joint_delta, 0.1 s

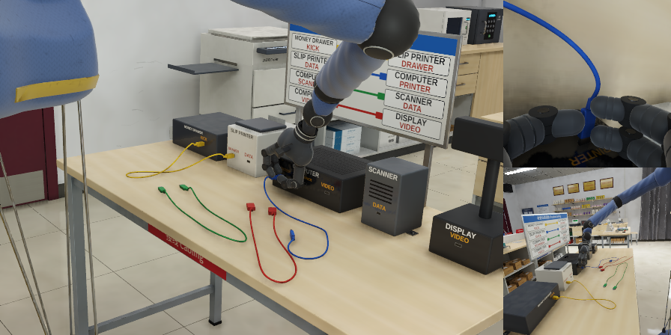R joints 68 44 -100 92 -37 4 45, 773 -129 844, 10 55 -83, 3 83 55, 5, tips 0 -14 157, 15 12 160, -15 14 161. Torso joints 890. Base. Camera -562 -1204 1426, 72 63 -31, 67 -74 4

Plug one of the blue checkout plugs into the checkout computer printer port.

R495503503497509508494495t500510494i500492495m500489494 B500500500
